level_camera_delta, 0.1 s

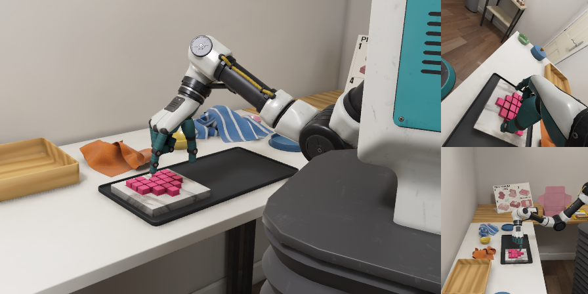R -86 382 981, 0 100 0, -76 0 -65, 58, tips 15 -3 125, 15 97 126, 6 43 74, -10 40 64, -21 39 59. Base. Camera 468, 1 33 94, 100 -3 0

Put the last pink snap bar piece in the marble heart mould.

R533460503500513500502t500498500i500501500r500500502l501500500 B500500500
